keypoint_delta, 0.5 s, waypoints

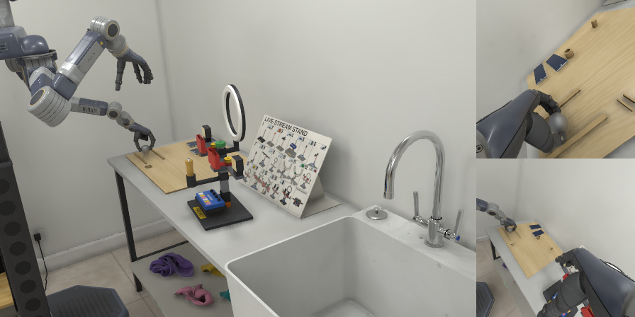R -396 334 1668, -14 98 10, 57 0 82, 96, tips 15 -12 123, 21 101 126, 4 107 125, -12 107 122, -29 104 102. L -511 770 2246, 0 100 0, -91 0 -41, 34, tips 15 -21 124, 24 -70 125, 7 -71 125, -11 -43 56, -22 -42 51. Base. Camera 828, -3 36 93, 100 8 0

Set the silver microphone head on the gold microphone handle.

R500500500t500500500i500504499m500500500r500500500l500500500 L558378448529500488472500510t501487497i499506499m500507498r500500500l501501501 B500500500
